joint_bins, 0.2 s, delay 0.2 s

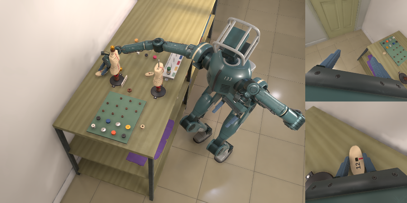R joints 66 71 -74 34 -57 41 -46, 533 -738 22, 72 -12 -68, -16 -99 0, 39. L joints 139 64 -88 113 -83 87 43, 433 258 397, 72 -13 -68, -17 -98 0, 91. Torso joints 245. Base. Camera 1240 679 1585, -41 -48 -78, -76 65 0

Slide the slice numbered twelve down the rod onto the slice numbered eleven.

156 138 120 143 85 134 178 69 128 128 128 128 128 128 128 212 128 128 128 128
